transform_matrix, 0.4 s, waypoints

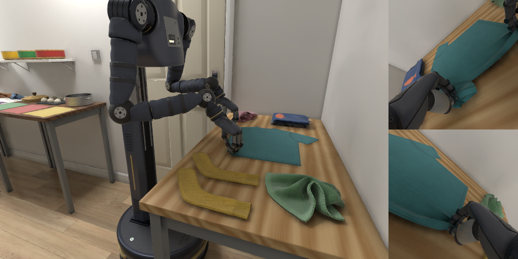R 409 -110 821, -2 0 -100, 100 -1 -2, 0, tips 16 44 121, 21 59 125, 4 59 125, -12 53 122, -28 55 109. L 341 153 840, -2 0 -100, -100 1 2, 0, tips 15 -49 120, 19 -60 125, 4 -55 124, -12 -53 122, -27 -55 109. Base. Camera 569 -894 1172, -35 88 -32, 93 37 -2
right matrix: 0.007 1.000 -0.021 0.409 1.000 -0.007 -0.004 -0.110 -0.004 -0.020 -1.000 0.821; gripper: 0.000; thumb: 0.016 0.044 0.121; index: 0.021 0.059 0.125; middle: 0.004 0.059 0.125; ring: -0.012 0.053 0.122; little: -0.028 0.055 0.109
left matrix: -0.009 -1.000 -0.020 0.341 -1.000 0.009 0.000 0.153 0.000 0.020 -1.000 0.840; gripper: 0.000; thumb: 0.015 -0.049 0.120; index: 0.019 -0.060 0.125; middle: 0.004 -0.055 0.124; ring: -0.012 -0.053 0.122; little: -0.027 -0.055 0.109
base: 0.000 0.000 0.000

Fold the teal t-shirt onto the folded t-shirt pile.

right matrix: 0.007 0.997 -0.078 0.416 1.000 -0.007 -0.003 -0.110 -0.003 -0.078 -0.997 0.834; thumb: 0.019 0.069 0.108; index: 0.020 0.039 0.118; middle: 0.005 0.050 0.121; ring: -0.012 0.052 0.122; little: -0.028 0.054 0.109
left matrix: -0.007 -0.997 -0.078 0.368 -1.000 0.006 0.007 0.152 -0.006 0.079 -0.997 0.873; thumb: 0.019 -0.068 0.110; index: 0.020 -0.041 0.118; middle: 0.004 -0.049 0.121
base: 0.000 0.000 0.001
